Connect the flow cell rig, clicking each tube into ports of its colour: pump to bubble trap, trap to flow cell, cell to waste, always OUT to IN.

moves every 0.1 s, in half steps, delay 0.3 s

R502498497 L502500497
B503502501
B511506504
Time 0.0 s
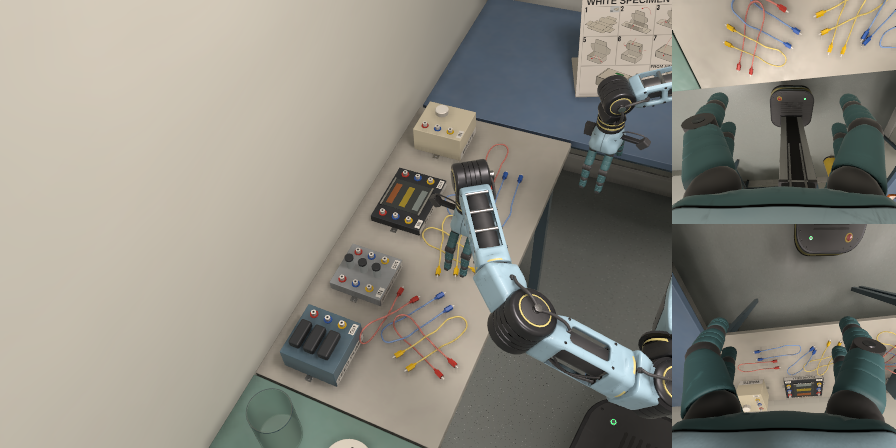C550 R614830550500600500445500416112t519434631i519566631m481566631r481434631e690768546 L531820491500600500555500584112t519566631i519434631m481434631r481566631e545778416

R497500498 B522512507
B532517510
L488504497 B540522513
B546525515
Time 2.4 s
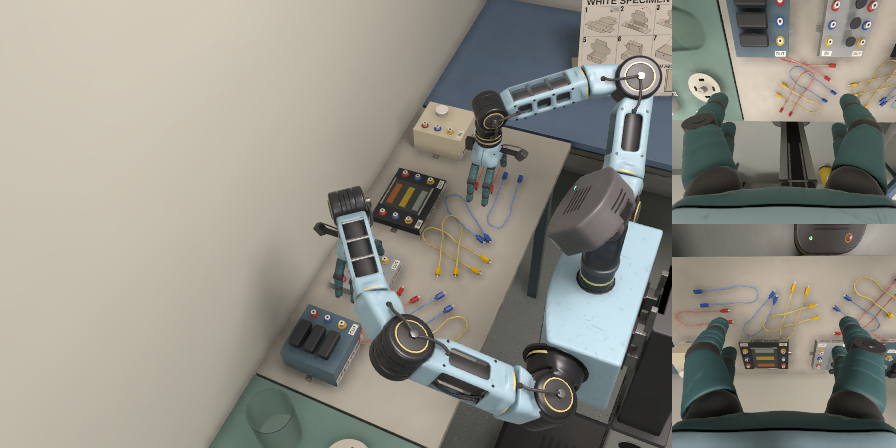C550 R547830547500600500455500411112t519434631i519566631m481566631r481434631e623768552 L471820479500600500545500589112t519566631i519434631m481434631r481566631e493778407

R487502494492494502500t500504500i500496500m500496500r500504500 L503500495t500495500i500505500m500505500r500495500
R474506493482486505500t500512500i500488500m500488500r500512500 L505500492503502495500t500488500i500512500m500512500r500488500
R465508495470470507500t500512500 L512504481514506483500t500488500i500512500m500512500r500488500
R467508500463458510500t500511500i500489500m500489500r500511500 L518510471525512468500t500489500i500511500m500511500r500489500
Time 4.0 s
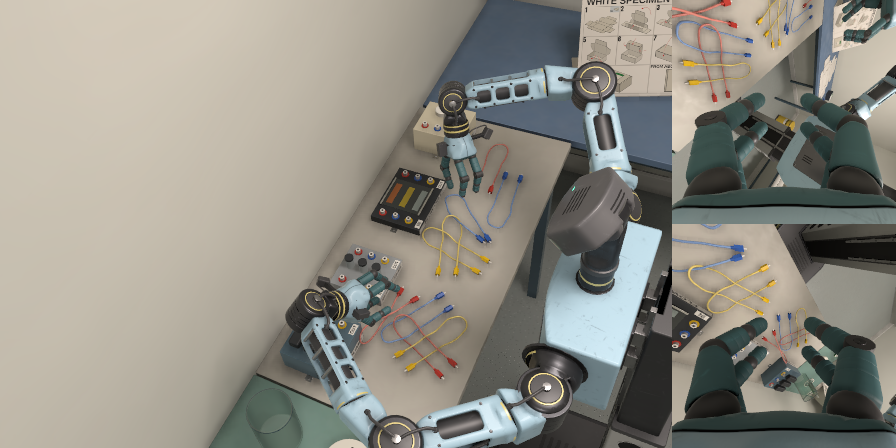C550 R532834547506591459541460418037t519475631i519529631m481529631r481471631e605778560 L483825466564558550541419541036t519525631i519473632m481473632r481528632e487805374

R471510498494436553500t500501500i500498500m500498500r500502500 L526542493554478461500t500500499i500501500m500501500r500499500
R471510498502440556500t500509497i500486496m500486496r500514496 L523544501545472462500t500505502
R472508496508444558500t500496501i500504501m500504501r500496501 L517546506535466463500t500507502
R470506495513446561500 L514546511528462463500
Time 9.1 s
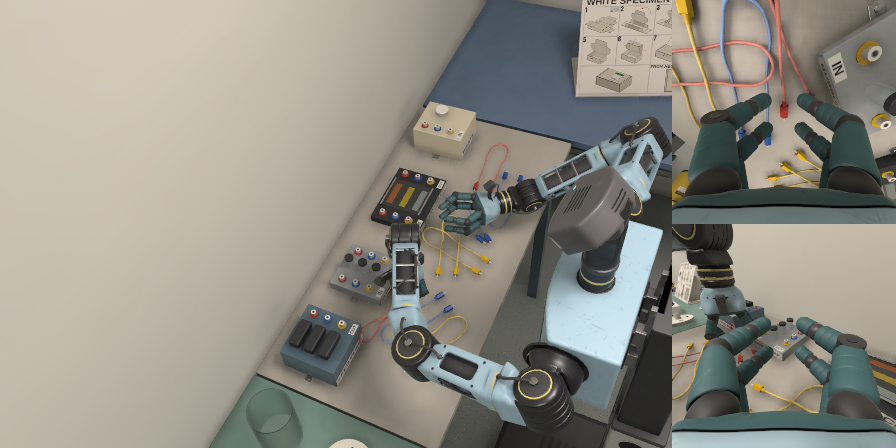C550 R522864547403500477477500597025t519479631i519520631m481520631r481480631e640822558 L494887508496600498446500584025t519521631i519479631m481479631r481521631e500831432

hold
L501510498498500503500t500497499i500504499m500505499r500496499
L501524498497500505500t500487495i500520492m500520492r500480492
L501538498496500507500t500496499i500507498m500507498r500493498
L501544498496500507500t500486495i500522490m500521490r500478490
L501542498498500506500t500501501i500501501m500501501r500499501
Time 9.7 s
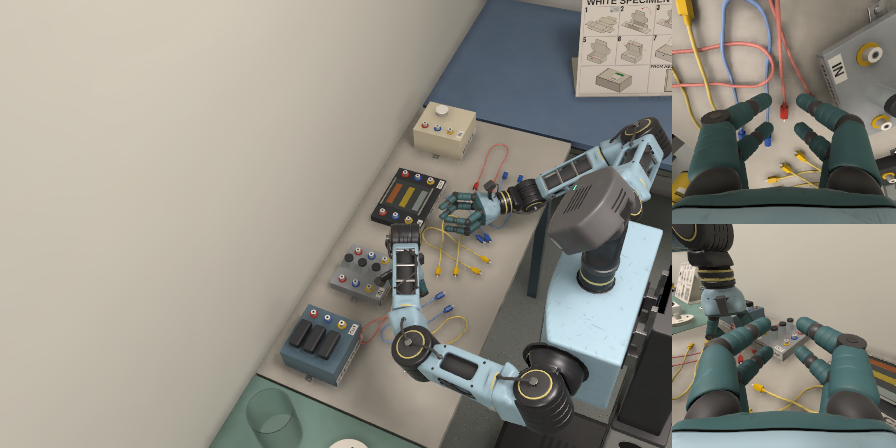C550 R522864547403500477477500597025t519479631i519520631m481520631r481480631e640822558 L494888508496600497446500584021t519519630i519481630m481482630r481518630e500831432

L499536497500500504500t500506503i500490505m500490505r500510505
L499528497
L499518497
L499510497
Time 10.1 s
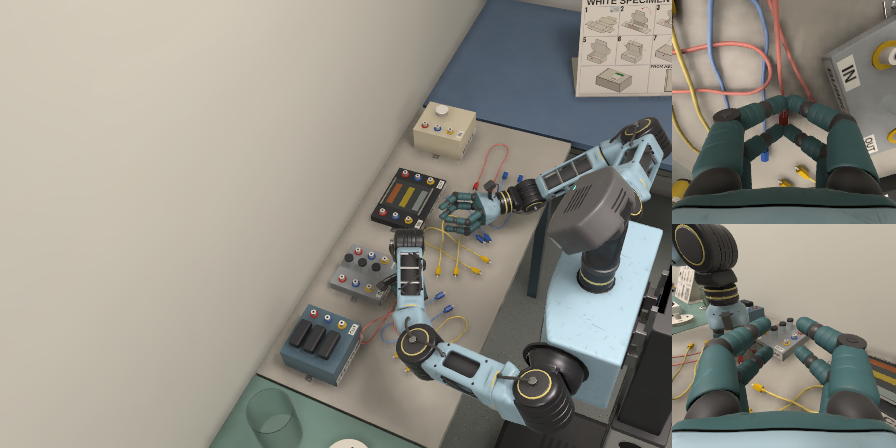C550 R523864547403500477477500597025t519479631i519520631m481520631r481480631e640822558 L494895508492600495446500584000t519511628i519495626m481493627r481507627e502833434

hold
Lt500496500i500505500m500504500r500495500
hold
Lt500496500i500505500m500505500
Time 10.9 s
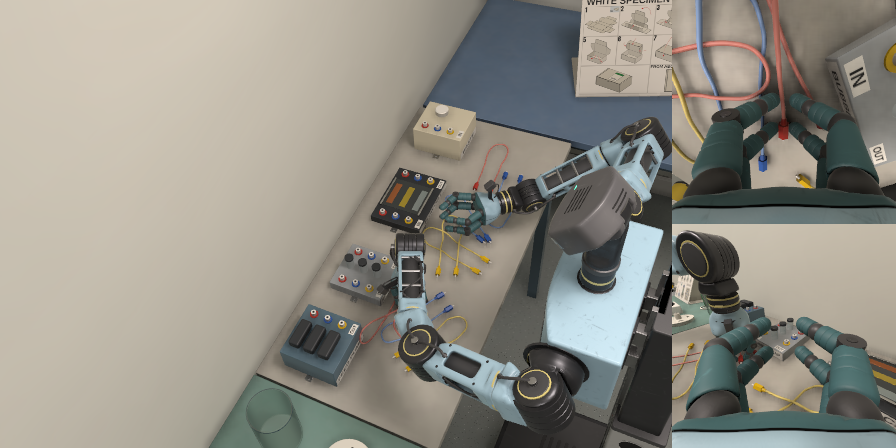C550 R523864547403500477477500597025t519479631i519520631m481520631r481480631e640822558 L493898508492600495446500584008t519513631i519488631m481487631r481513631e503834434

Lt500495500i500506499
Lt500494499i500507499r500501500
Lt500497499i500505498m500500501r500500501
Lt500485492i500523487m500518492r500481492
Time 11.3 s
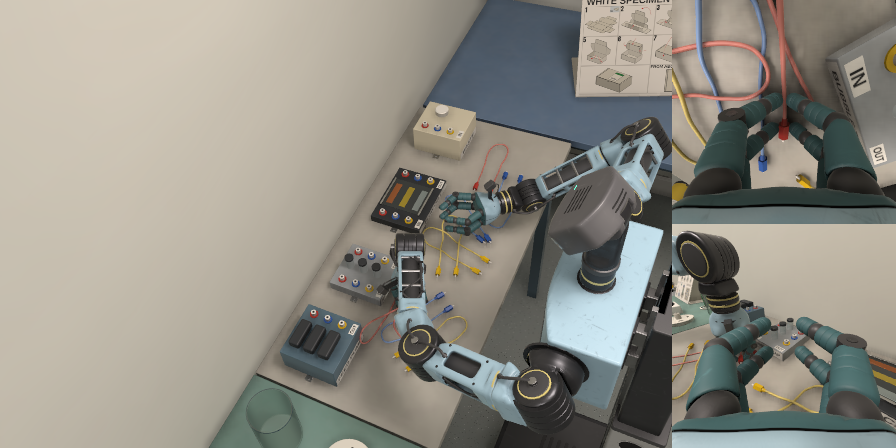C550 R523864547403500477477500597025t519479631i519520631m481520631r481480631e640822558 L493898508492600495446500584002t519509632i519492632m481487631r481513631e503834434

Lt500473483i500538471m500534478r500465478
Lt500466475i500546457m500543465r500457465
Lm500541466
Lt501469477i500543460
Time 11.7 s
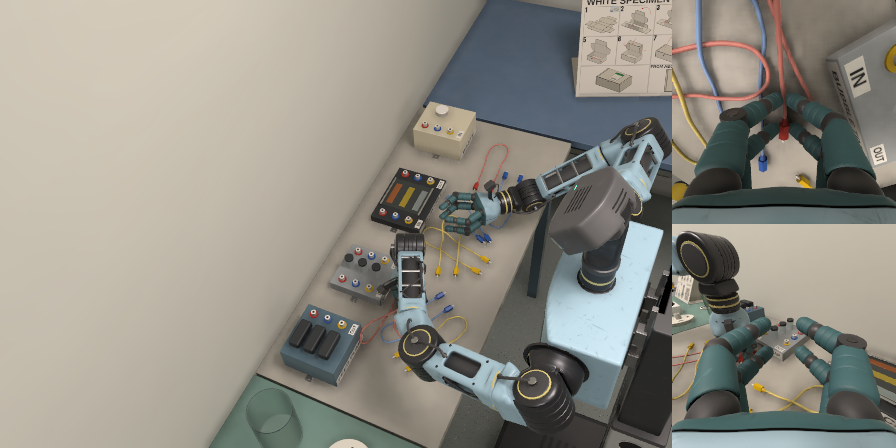C550 R523864547403500477477500597025t519479631i519520631m481520631r481480631e640822558 L493898508492600495446500584000t518509632i519492632m481489630r481512630e503834434

Li500542461
hold
hold
Lt500472481i500539466m500538471r500461471
Lt500486491i500522484m500523486r500476486
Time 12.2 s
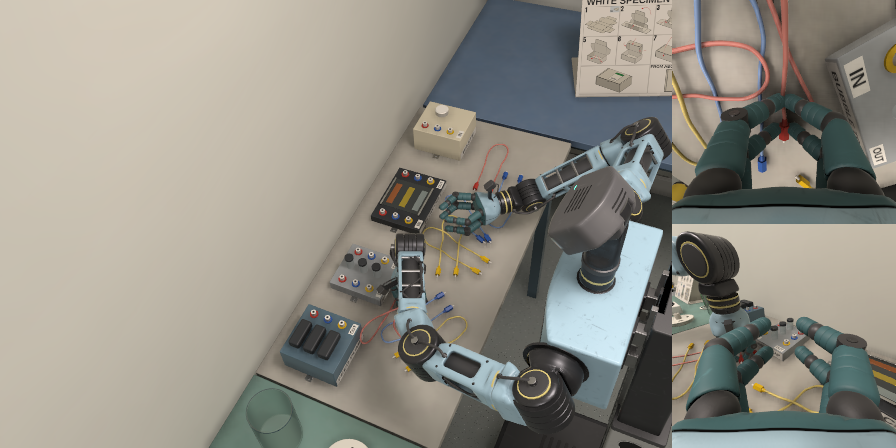C550 R523864547403500477477500597025t519479631i519520631m481520631r481480631e640822558 L493898508491600495446499584000t518506630i519496631m481490630r481511630e503834434

Lt500504499i500497498m500502499r500497499
Lt500511501i500487501m500493501r500506501
Lt500512501i500486501m500493501r500506501
Lt500509501i500489500m500493501r500506501
Lt500502500i500496500r500506501
Li500500501m500495501
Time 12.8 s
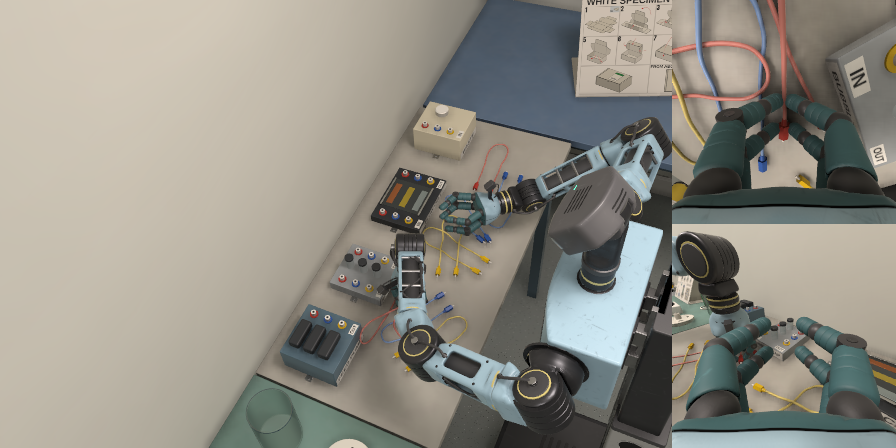C550 R523864547403500477477500597025t519479631i519520631m481520631r481480631e640822558 L493898508492600495446500584004t518511630i519490630m481487630r481513630e503834434

L504500498498500503500i500502500m500495501r500505501
L506494499494500510500m500495502
L504494500492500512500i500501500m500496502r500504502
L503498499494500510500
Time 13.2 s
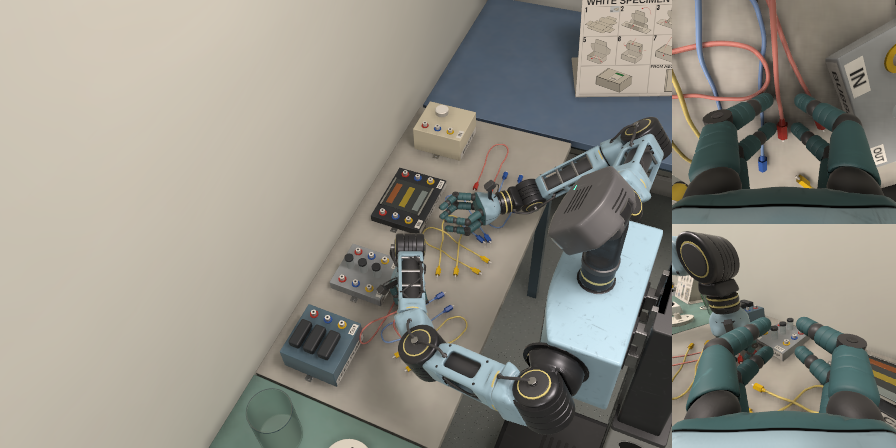C550 R523864547403500477477500597025t519479631i519520631m481520631r481480631e640822558 L493898508492600495446500584020t518518631i519481631m481484630r481516630e503834434

L501502498r500499500
Lm500499501r500498500
Lm500500501
Lr500497500
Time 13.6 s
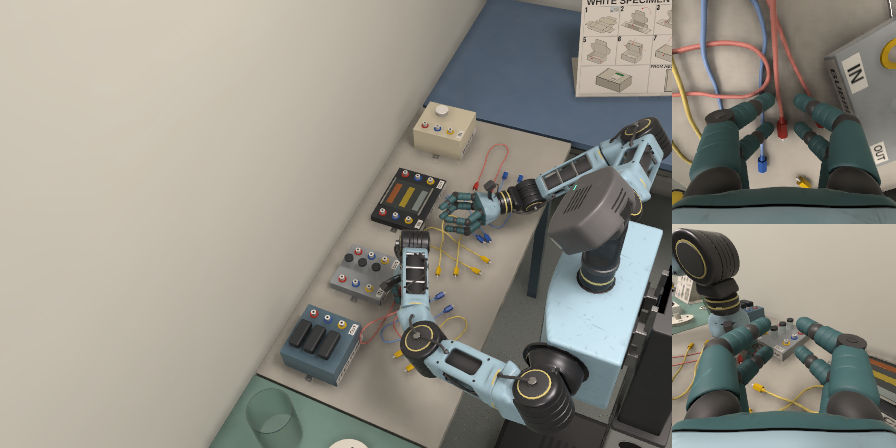C550 R523864547403500477477500597025t519479631i519520631m481520631r481480631e640822558 L494898508487599492446500584018t518517631i519483631m481481631r481520632e504834436

Lm500500501
Lt500496501i500505500m500506500r500493500
hold
Lt500495500i500505500m500507499r500494499
Lt500494499i500505500m500507499r500494499
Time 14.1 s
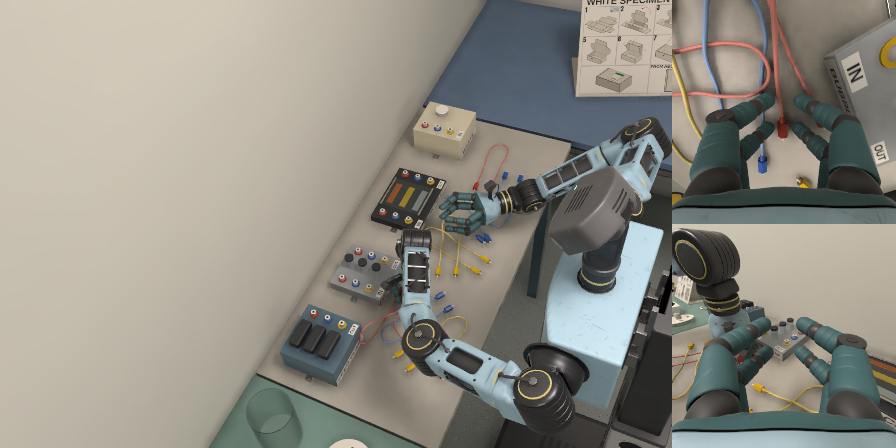C550 R523864547403500477477500597025t519479631i519520631m481520631r481480631e640822558 L494898508486599491446500584018t518517631i519483631m481481632r481517632e505833437

Lt500494500i500505500m500507500r500496500
Lt500495500i500505500m500501500r500499500
Lt500495500i500506500m500501499
Lt500494500i500506500
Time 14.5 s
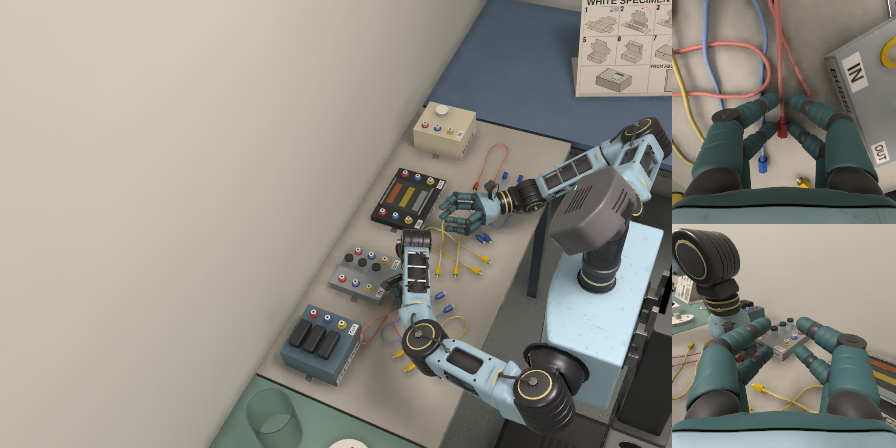C550 R523864547403500477477500597025t519479631i519520631m481520631r481480631e640822558 L494898508486599491446500584007t518512631i519488631m481485632r481512631e505833437

Li500507499
Lr500498500
Lt500485492i500523487m500521491r500479490
Lt500473482i500539471m500537477r500464476
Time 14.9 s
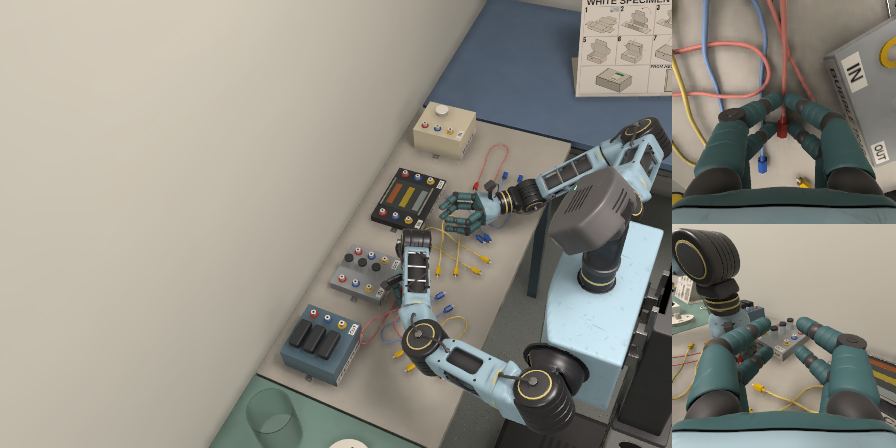C550 R523864547403500477477500597025t519479631i519520631m481520631r481480631e640822558 L494898508486599491446500584000t518507632i519492633m481485631r481511631e505833437

Lt500466473i500547455m500546463r500455461
Lt500467475i500547456m500544464
hold
Rt500494500i500507500m500507500r500493500 L503500495t500470478i500545460m500541468r500458465
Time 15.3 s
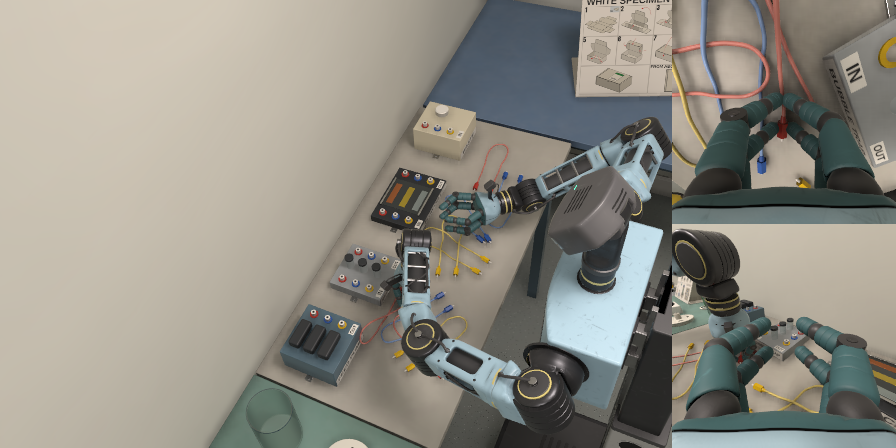C550 R523864547403500477477500597025t519479631i519520631m481520631r481480631e640822558 L494898508486599491446500584000t518505632i519492633m481487631r481510631e505833437

Rt500488500i500512500m500512500r500488500 L502490497t500475483i500540469m500536476r500463474
L502474497t500478486i500536475m500532481r500467479
L499438497t500481489i500531480m500527485r500472483
L500406496t500487493i500523487m500519491r500480490
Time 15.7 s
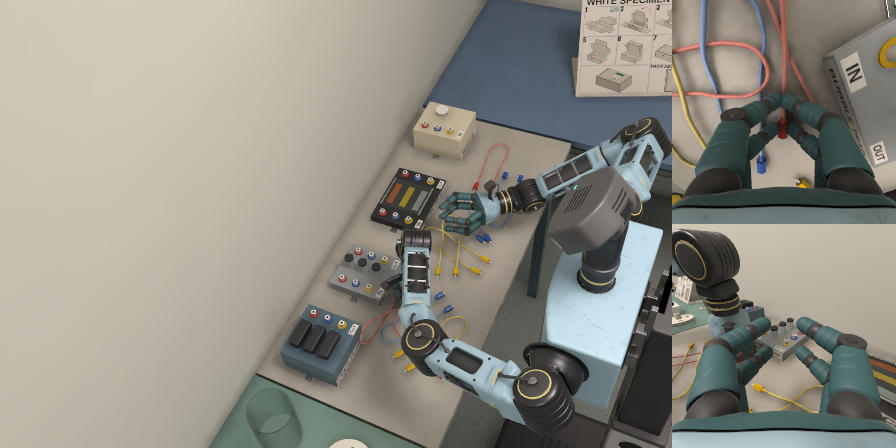C550 R523864547403500477477500597028t519478631i519522631m481522631r481478631e640822558 L494898508485599491446499584000t518504631i519493633m481488631r481509631e504833437

L502392497506508509500t500491496i500517492m500513495r500486494
L502396497511518519500t500489495i500519491m500515494r500484493
L502416497522530533500t501488494i500520489m500516493r500482491
L500436496532538542500t501487494i500522489m500518492r500480491
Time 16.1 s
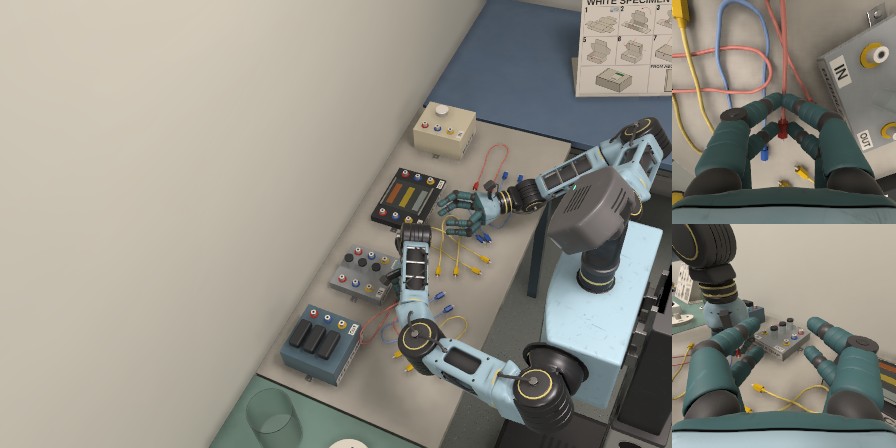C550 R522864547403500477477500597048t519468631i519532631m481532631r481468631e640822558 L494890508485599491446499584000t518504631i519492633m481488631r481510631e502830436

L502454494542540546500t500486493i500524487m500520491r500479490
L501462491550542544500t500485492i500525486m500521490r500477488
L498464489556540538500t500489495i500519491m500515494r500484493
L496464488562540533500t501491496i500517492m500513495r500486494
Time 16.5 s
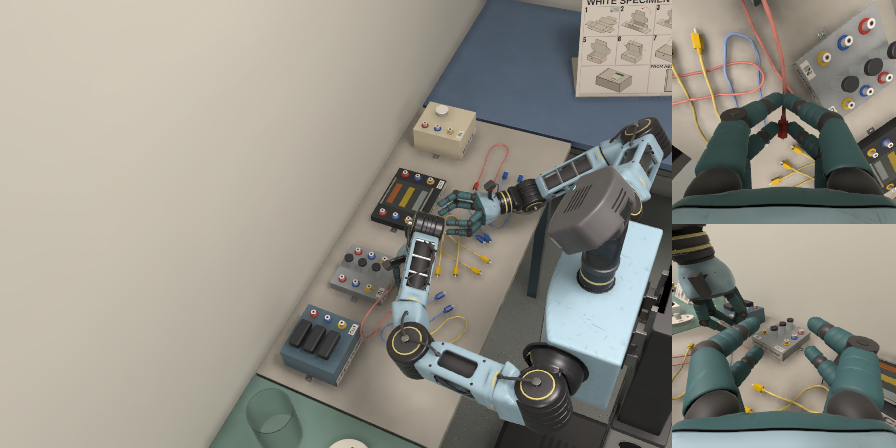C550 R523864547403500477477500597049t519468631i519532631m481532631r481468631e640822558 L493876508473596502457486589000t518505631i519492633m481487631r481510632e496825430

L491464487565540528500t501489495i500519491m500515494r500484493
L487464487566542523500t500488494i500521489m500517493r500482491
L481466488561544523500t500487493i500522488m500519491r500480490
L479468489554548523500t501486492i500524486m500520490r500478488
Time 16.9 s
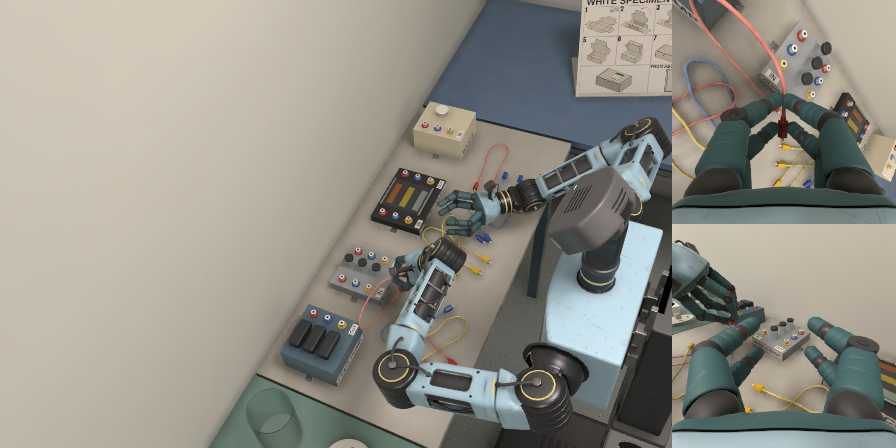C550 R523864547403500477477500597049t519468631i519532631m481532631r481468631e640822558 L492868508453578543489447584000t518505632i519492633m481487631r481510632e489826414

L479470489547552527500r500478489
L478470490539554532500i500524487
L479472489532556539500
L480470490526558545500
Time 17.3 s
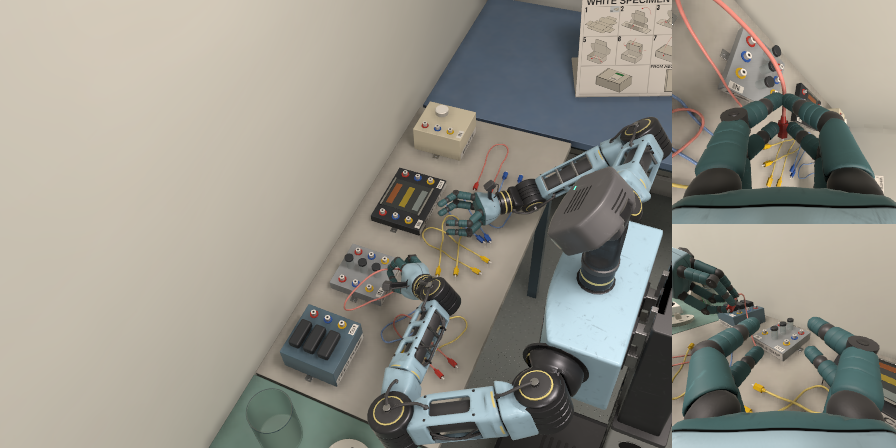C550 R523864547403500477477500597049t519468631i519532631m481532631r481468631e640822558 L489861508460550577517421559000t518504631i519492633m481487631r481510632e487829393

L483470489520560551500
L487470491516560553500
L488468490513560554500
L489468491513560554500
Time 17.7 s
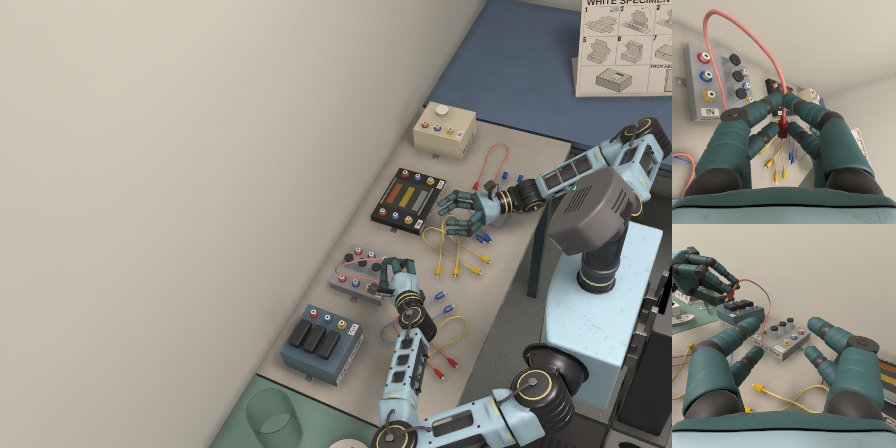C550 R523864547403500477477500597049t519468631i519532631m481532631r481468631e640822558 L486855507480526595549419532000t518505631i519493633m481488631r481510632e488829380

L490466489511560554500
L496468488508560555500t500489495i500518491m500514494r500484493
L498464489504558557500t500488494i500520489m500516493r500482491
L500464488501558558500t500487494i500522488m500518492r500480490
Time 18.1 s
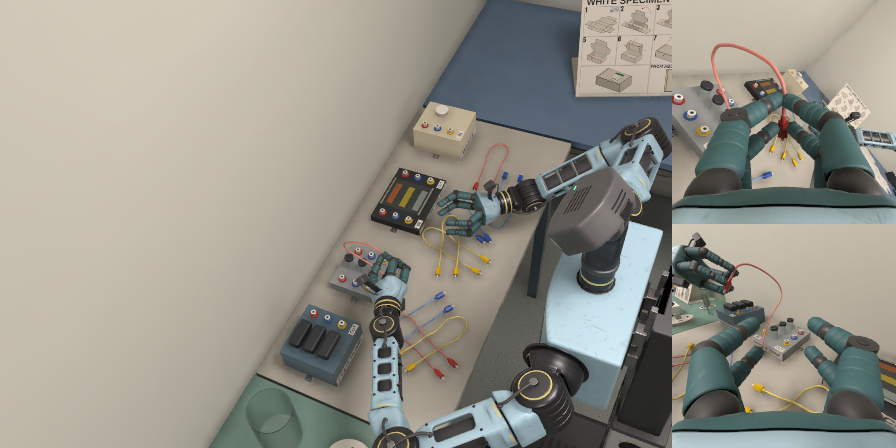C550 R522864547403500477477500597049t519468631i519532631m481532631r481468631e640822558 L485851506505516599575435507000t518505631i519493633m481488631r481510632e488827377

L499460487497558557500t501486493i500524487m500520491r500478489
L499456483492554557500e483440549
L498448477491542556500e488430526
L497444475492528550500
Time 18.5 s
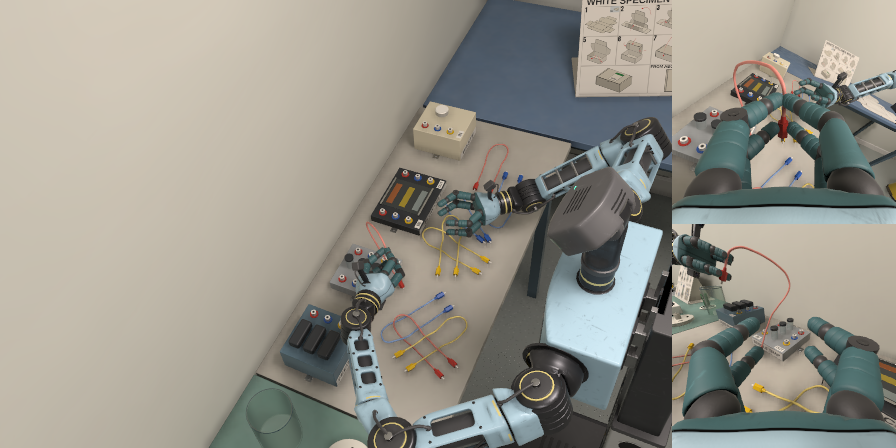C550 R522864547403500477477500597049t519468631i519532631m481532631r481468631e640822558 L484844504536520591590466472000t518505631i519492633m481487631r481510632e486823381

L496450476495516535500
L496460481t500488494i500521489m500517492r500481491
L498460489t500491496i500516492m500511495r500487494
L499452494t500493497i500514494m500509497r500489496
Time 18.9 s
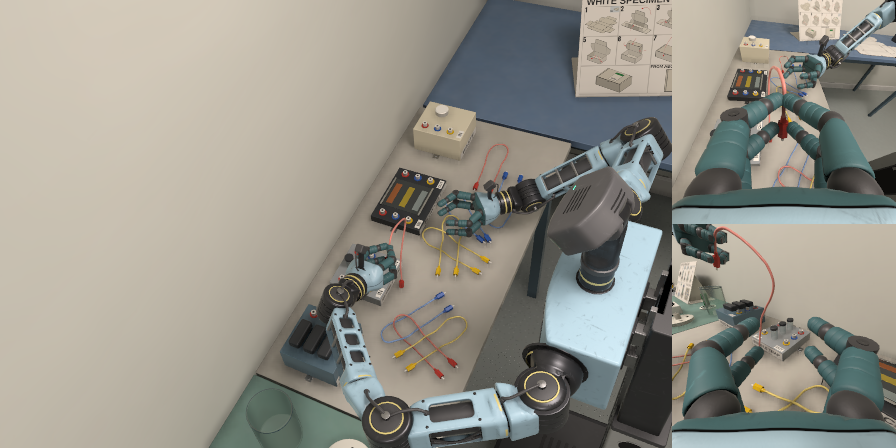C550 R522864547403500477477500597049t519468631i519532631m481532631r481468631e641822558 L484837501549538579586493449000t518505631i519492633m481487631r481510632e484812386

L499442497
L502438497r500489495
L502438497m500510496
L502440497
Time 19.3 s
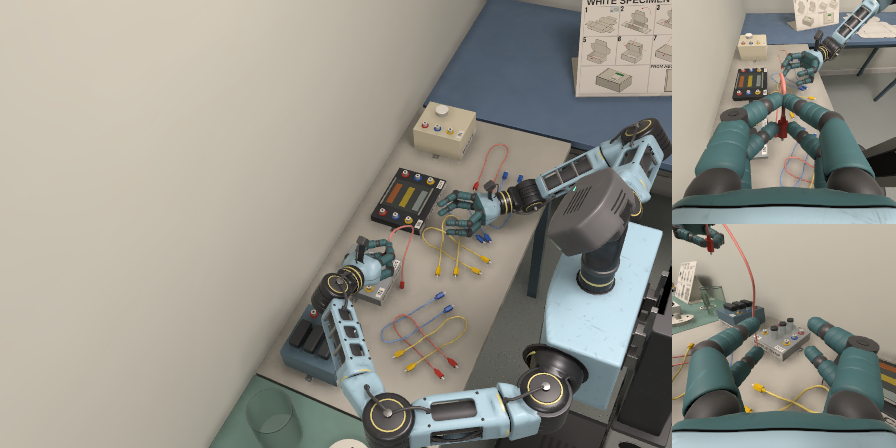C550 R522864547403500477477500597049t519468631i519532631m481532631r481468631e641822557 L483830499548543576585499447000t518505631i519492633m481487631r481510632e484807385

L501444498e503472502
L501448498
L501450498
L502450497
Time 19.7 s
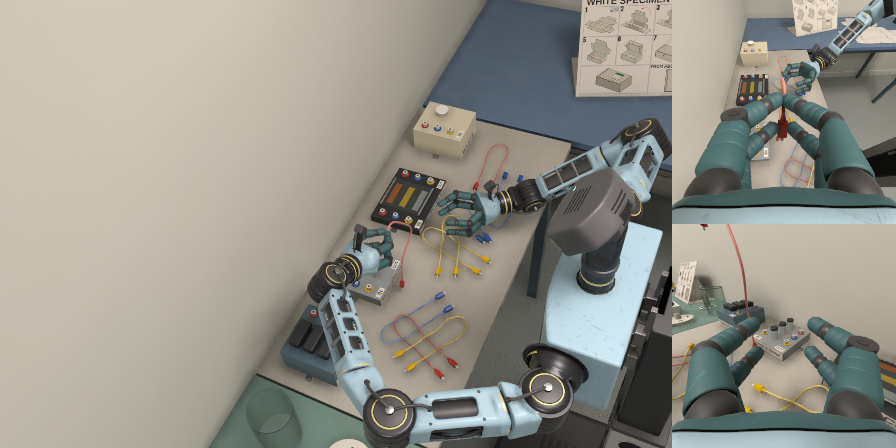C550 R523864547403500477477500597049t519468631i519532631m481532631r481468631e641822557 L483819499548543576585499447000t518505631i519492633m481487631r481510632e485804386

L502454497
L502456497
L501458498
L501460498
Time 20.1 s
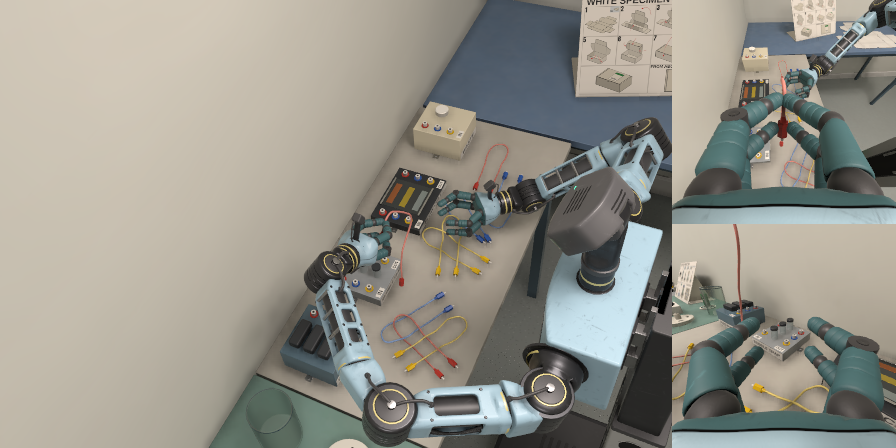C550 R522864547403500477477500597049t519468631i519532631m481532631r481468631e640822558 L483811499548543576585499447000t518505631i519492633m481487631r481510632e485799386

L502464497
L502468497
L502480497
hold
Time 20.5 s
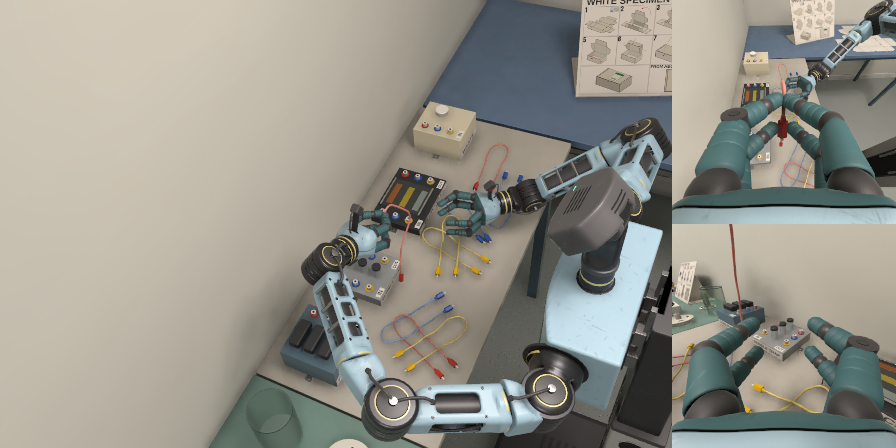C550 R522864547403500477477500597049t519468631i519532631m481532631r481468631e640822558 L483804499548543576585499447000t518505631i519492633m481487631r481510632e485796388

hold
hold
hold
hold
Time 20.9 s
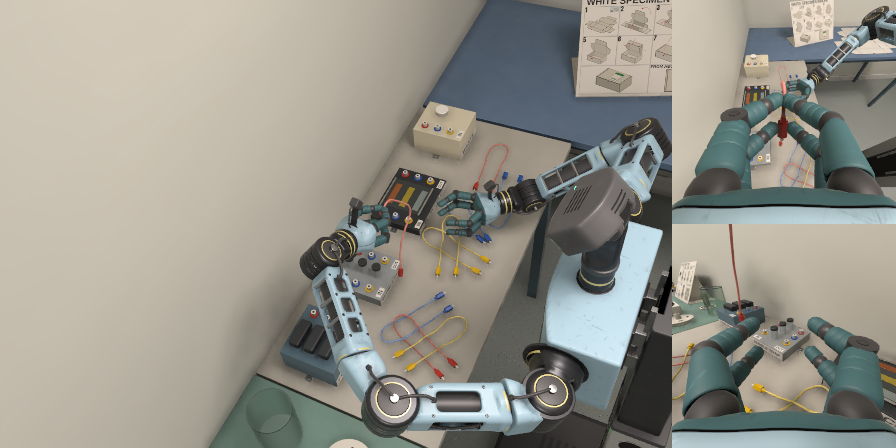C550 R523864547403500477477500597049t519468631i519532631m481532631r481468631e640822558 L484800499549543576585499447000t518505631i519492633m481487631r481510632e486795388

hold
hold
R502498494499502502500
R500496488497502505500
R499496483496504507500e496512500
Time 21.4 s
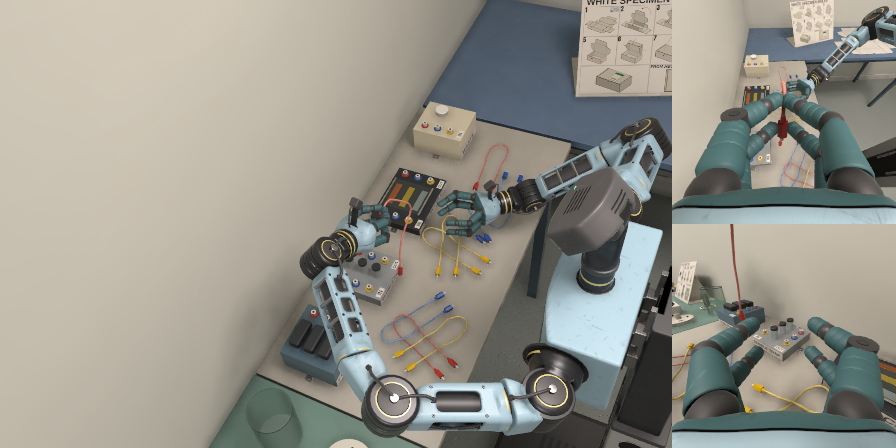C550 R522864547403500477477500597049t519468631i519532631m481532631r481468631e640822558 L483800499548543576585499447000t518505631i519492633m481487631r481510632e486795388

R498496477494506510500e493516500
R497498472492508512500e491522499
R494498465491510513500e489528498
R491498459490510515500e484532499
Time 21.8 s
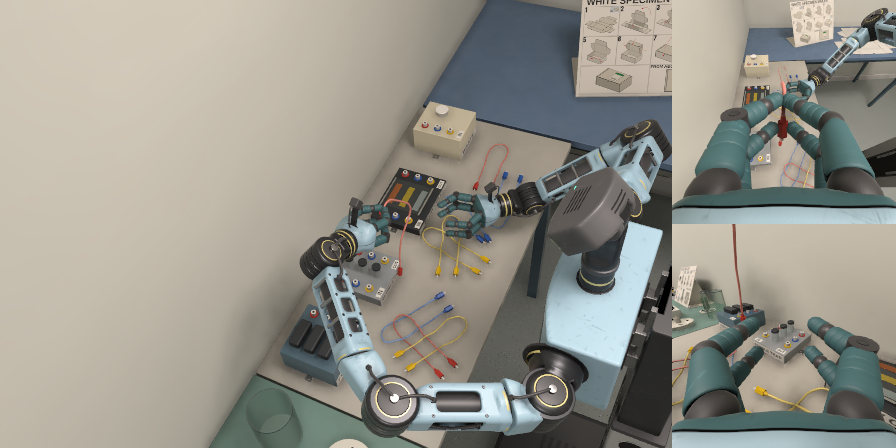C550 R522863546402497479479501598049t519468631i519532631m481532631r481468631e640823557 L483800499548543576585499447000t518505631i519492633m481487631r481510632e486795388

R486498451489510514500e478536500
R483500444490512512500e473538502
R482504439490512508500e466536505
R483510434492510505500e461534506
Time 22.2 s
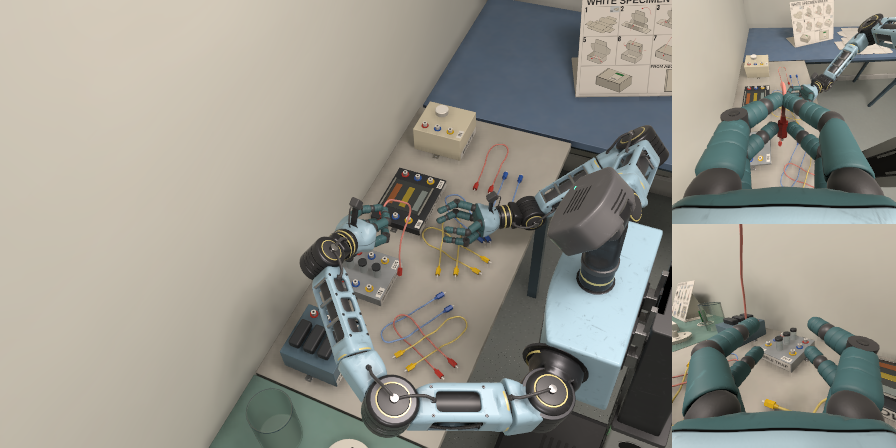C550 R521863540402488485484505599049t519468631i519532631m481532631r481468631e639827557 L484800499548543576585499447000t518505631i519492633m481487631r481510632e486795388

R482514432494508498500e454528509
R483520430499506494500e451524509
R487524430502504489500e448516512
R493528434506502487500e449510513
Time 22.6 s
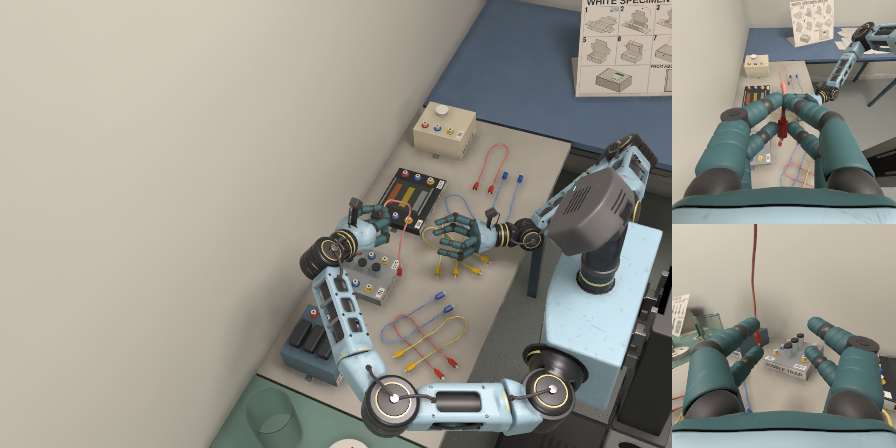C550 R517864531402482493491510599049t519468631i519532631m481532631r481468631e634834557 L483800499548543576585499447000t518505631i519492633m481487631r481510632e486795388

R497530441511502483500e451504514
R500530448512500481500e452500512
R504530457514498483500e459496512
R505526465512498484500e467494510
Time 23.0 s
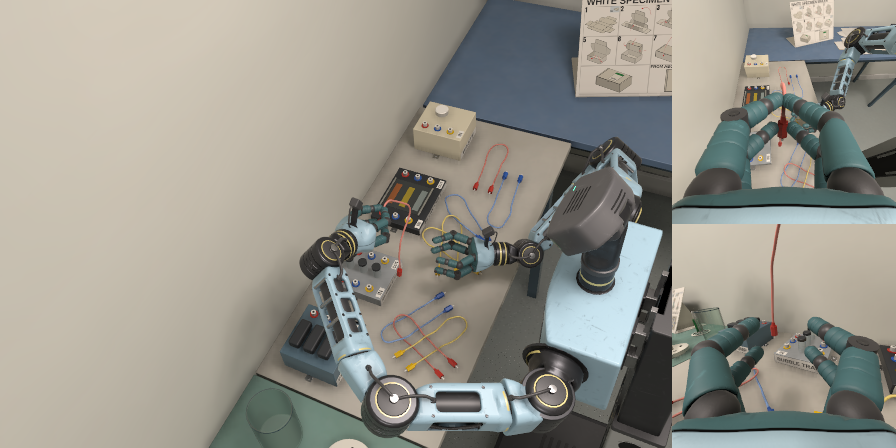C550 R515868519401487496495509599049t519468631i519532631m481532631r481468631e625837559 L483800499548543576585499447000t518505631i519492633m481487631r481510632e486795388

R507522474510498488500e474494507
R506514483508498491500e482494505
hold
hold
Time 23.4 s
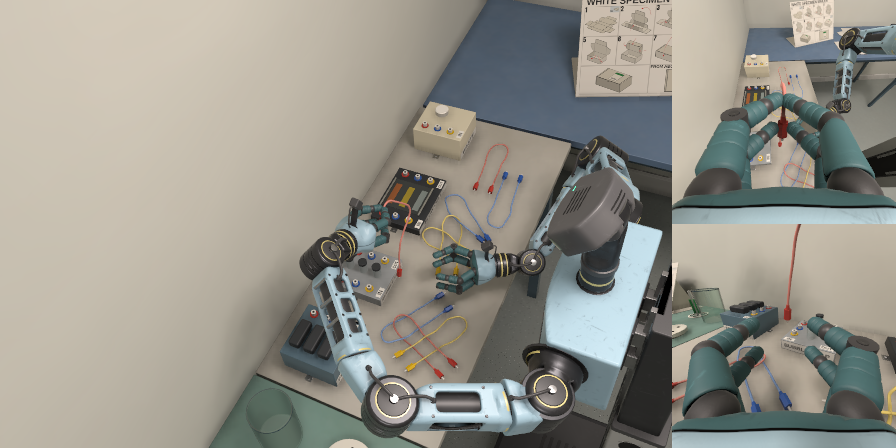C550 R515873513400497495495502600049t519468631i519532631m481532631r481468631e618837561 L483800499548543576585499447000t518505631i519492633m481487631r481510632e486795388

hold
R501500498
hold
hold
hold
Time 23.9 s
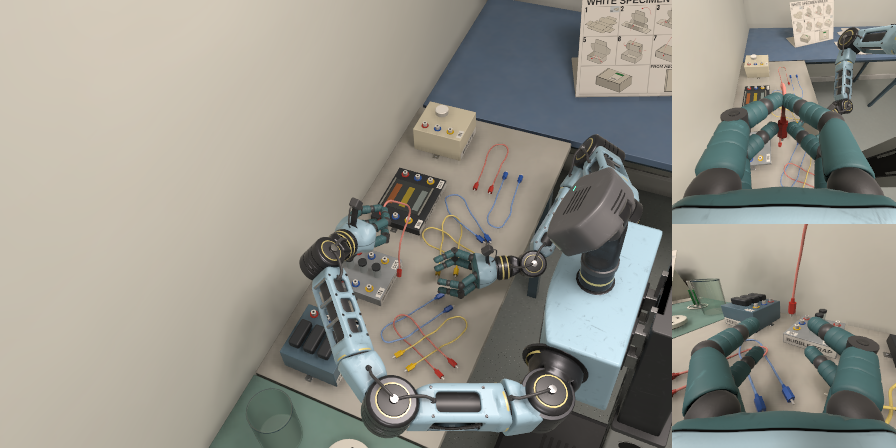C550 R516875511400500495495500600049t519468631i519532631m481532631r481468631e616836562 L483800499548543576585499447000t518505631i519492633m481487631r481510632e486795388

R487494506498494503500t500502500i500498500m500498500r500502500
R473490513496488510500t500509500i500492500m500492500r500508500
R461484520495482516500t500504499i500494499m500494499r500506499
R455484521494476520500t500503500i500496500m500496500r500504500 L501498498
R453484522494474520500t500504500i500495500m500495500r500505500
R455486521495476518500t500504501
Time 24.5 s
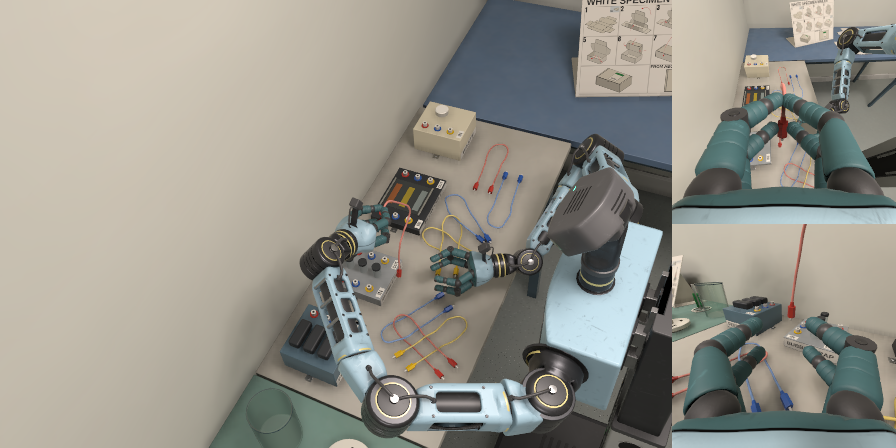C550 R513874512400497491491501600040t519472631i519528631m481528631r481472631e616836562 L483800499548543576585499447000t518505631i519492633m481487631r481510632e486795388

R465488518496482514500t500504500i500496500m500496500r500504500
R476490511i500497500m500497500r500503500
R487494506500494504500t500507498i500489497m500489497r500511497
Rt500503499i500496499m500496499r500504499
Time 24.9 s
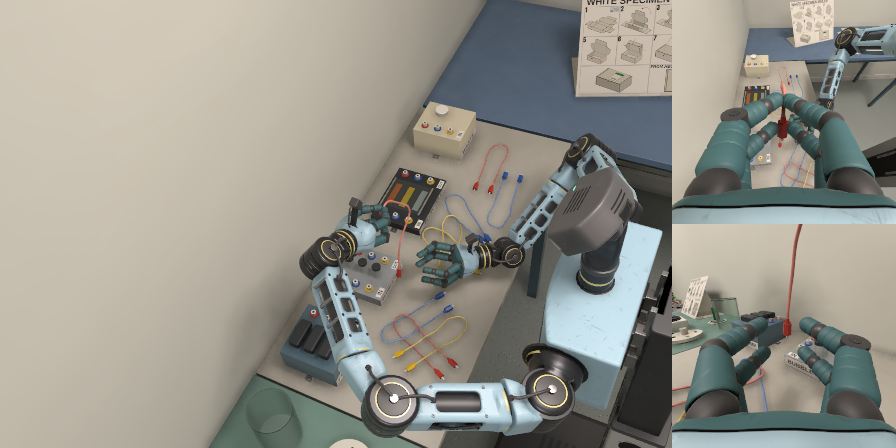C550 R505871516404485477476502597031t519476631i519523631m481523631r481477631e612836562 L483800499548543576585499447000t518505631i519492633m481487631r481510632e486795388

Rt500507498i500490497m500490497r500510497
Rt500498502i500504502m500504502r500496502
Rt500497502i500505502m500505502r500495502
hold
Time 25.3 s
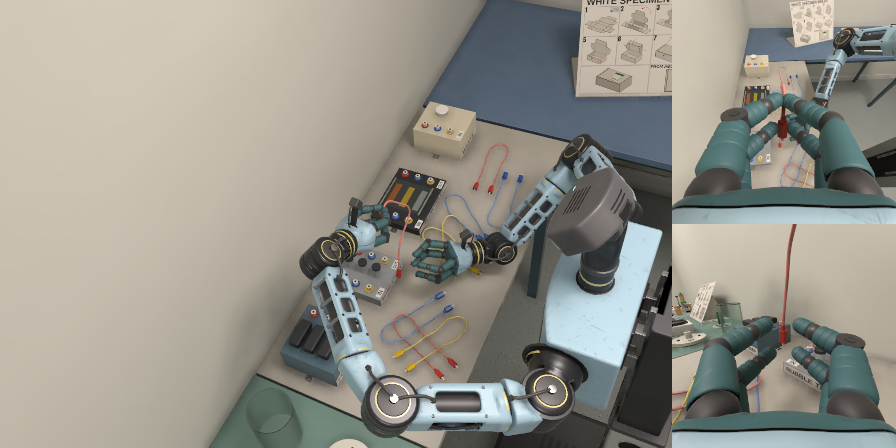C550 R502870517405482473473502596019t519481630i519517629m481517629r481483629e609836563 L483800499548543576585499447000t518505631i519492633m481487631r481510632e486795388

R502498497498500499500t500496500i500506501m500506501r500494501
R499494497496500500500i500504500m500504500r500496500
R498490496494500501500
R495488497494500501500
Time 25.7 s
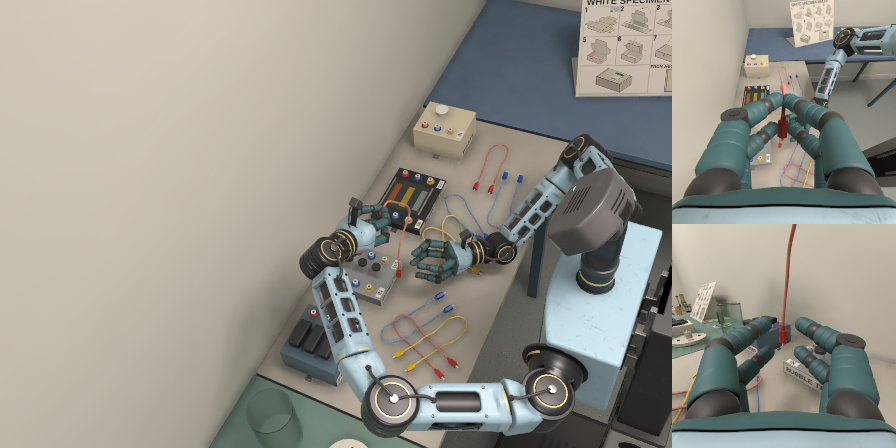C550 R502870517405482473473502596024t519480631i519519631m481519631r481481631e609836563 L483800499548543576585499447000t518505631i519492633m481487631r481510632e486795388

R490490494
R481490493497500501500
R479492492
R481494493
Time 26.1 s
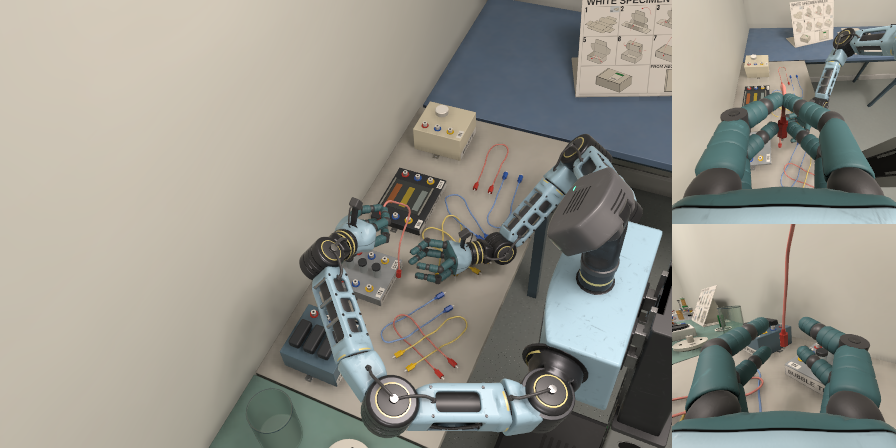C550 R502869517405481474473505596030t519477631i519523631m481523631r481477631e609836562 L483800499548543576585499447000t518505631i519492633m481487631r481510632e486795388

R487496494
hold
hold
hold
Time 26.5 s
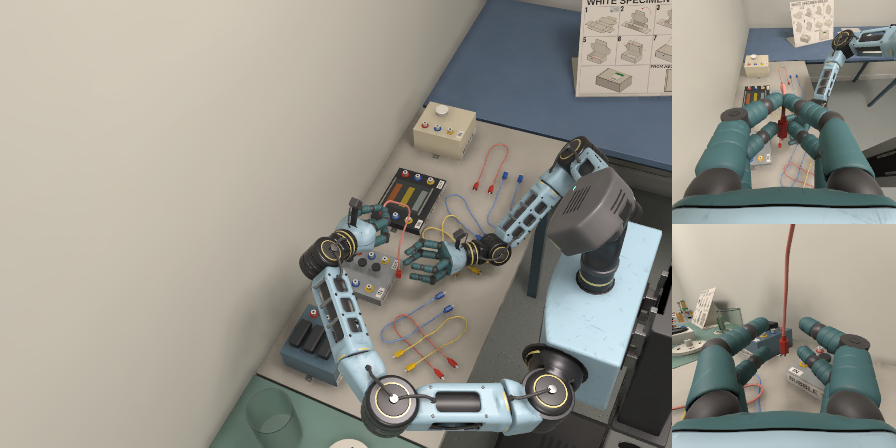C550 R498868516405481474472506596030t519477631i519523631m481523631r481477631e607837562 L483800499548543576585499447000t518505631i519492633m481487631r481510632e486795388

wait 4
R503500499
hold
hold
R498502499503494502500t500504499i500495499m500495499r500505499
R494504498505490503500t500514495i500479492m500479492r500521492
R491504499507486504500t500506499i500491498m500491498r500509498
